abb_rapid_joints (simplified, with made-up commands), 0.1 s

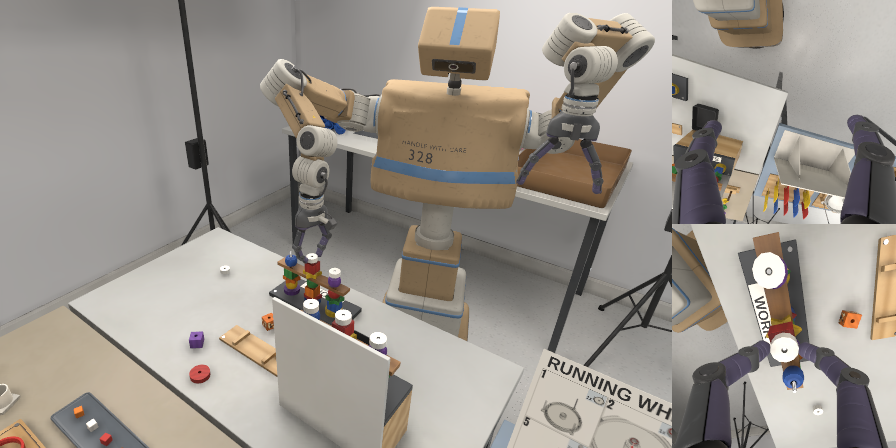R joints 124 30 -137 104 -55 20 -167, 402 -289 967, 0 0 -100, 83 -56 0, 28, tips 0 -22 146, 0 22 147. L joints 154 16 -131 85 -85 59 50, 376 250 1237, 3 0 -100, -1 100 0, 126, tips 0 75 146, 0 -74 147. Torso joints 529. Base. Camera 1353 46 1630, -84 -24 -49, -28 96 1
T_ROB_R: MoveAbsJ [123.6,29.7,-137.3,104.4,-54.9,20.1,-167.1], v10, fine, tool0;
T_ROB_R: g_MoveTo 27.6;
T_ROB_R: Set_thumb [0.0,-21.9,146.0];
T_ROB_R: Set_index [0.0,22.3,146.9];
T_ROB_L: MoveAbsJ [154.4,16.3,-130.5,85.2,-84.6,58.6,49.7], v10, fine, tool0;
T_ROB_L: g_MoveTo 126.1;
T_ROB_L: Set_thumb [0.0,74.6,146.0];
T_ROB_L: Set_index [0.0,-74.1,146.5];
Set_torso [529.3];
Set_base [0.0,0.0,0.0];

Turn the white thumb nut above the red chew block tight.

T_ROB_R: MoveAbsJ [119.3,32.8,-129.5,103.3,-62.3,17.8,-144.0], v400, fine, tool0;
T_ROB_R: g_MoveTo 10.6;
T_ROB_R: Set_thumb [0.0,-15.7,144.0];
T_ROB_R: Set_index [0.0,11.0,142.9];
Set_base [0.0,0.3,0.0];
